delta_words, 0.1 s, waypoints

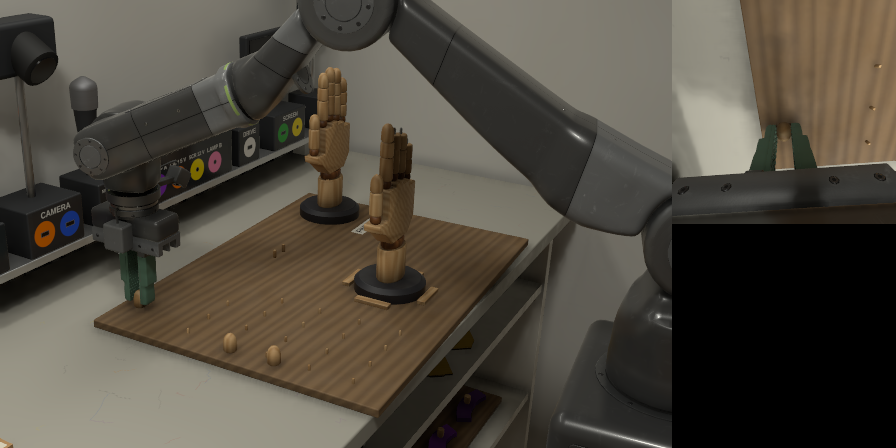R -253 552 1099, 0 100 0, 88 0 -47, 16. Base. Camera 585, 1 38 93, 100 -3 0

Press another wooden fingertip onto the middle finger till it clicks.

R up 4 tipaway 0 close 16 B500500500
